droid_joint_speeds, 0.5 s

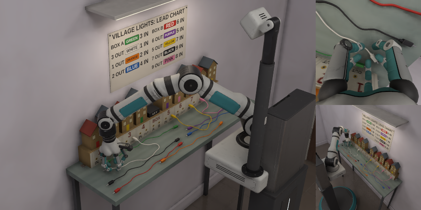R joints -44 49 75 -2 62 -12, 515 427 887, -6 -10 -99, 55 83 -12, 40, tips 0 -28 146, 27 -9 146, 16 23 146, -17 22 146, -27 -9 146. Torso joints 667. Base. Camera -800 1597 2229, 58 -64 -50, -74 -67 1

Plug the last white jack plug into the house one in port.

[0.00, 0.03, -0.01, 0.01, -0.01, 0.00, 0.88, 0.000, 0.020, 0.002, -0.021, 0.006, 0.002, -0.011, -0.017, 0.002, 0.011, -0.015, 0.002, 0.020, 0.007, 0.002, 0.000, 0.000, 0.000, 0.000]
